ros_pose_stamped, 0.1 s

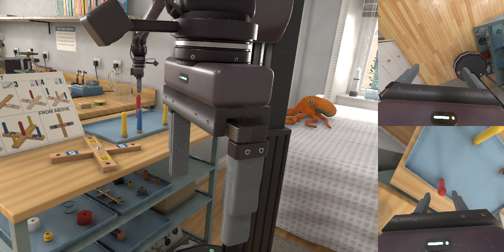R 126 -752 160, 0 0 -100, 29 96 0, 54. L 375 519 284, 0 1 -100, 0 -100 -1, 110. Base. Camera 487 731 419, -39 -87 -29, -92 39 6
right_pose: {position: {x: 0.1262, y: -0.7520, z: 0.1598}, orientation: {x: -0.144, y: -0.990, z: -0.002, w: 0.000}}
right_gripper: {position: 0.0545}
left_pose: {position: {x: 0.3745, y: 0.5188, z: 0.2845}, orientation: {x: -1.000, y: 0.001, z: 0.000, w: 0.004}}
left_gripper: {position: 0.1100}
base: {forward: 0.0000, left: 0.0000, turn_left: 0.000}

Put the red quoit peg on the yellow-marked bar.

right_pose: {position: {x: 0.1289, y: -0.7498, z: 0.1372}, orientation: {x: -0.144, y: -0.990, z: -0.002, w: 0.000}}
right_gripper: {position: 0.0435}
left_pose: {position: {x: 0.3744, y: 0.5190, z: 0.2844}, orientation: {x: -1.000, y: 0.001, z: 0.000, w: 0.004}}
base: {forward: -0.0001, left: 0.0000, turn_left: 0.000}
